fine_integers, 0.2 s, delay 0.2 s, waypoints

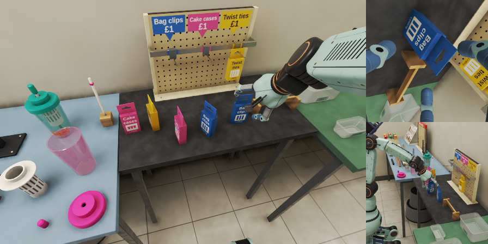R 469 -139 147, 57 -5 -82, 82 -7 57, 82, tips 0 -49 147, 42 25 147, -43 24 147. Base. Camera 85 191 517, 67 -16 -72, -24 -97 0
46885,-13916,14681,19460,17863,5540,8245,0,-4945,14653,4243,2455,14659,-4270,2445,14657,0,0,0

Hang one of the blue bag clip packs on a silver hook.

47305,-13918,13286,19432,17776,5578,8222,0,-4926,14653,4205,2444,14656,-4369,2382,14648,-39,12,0
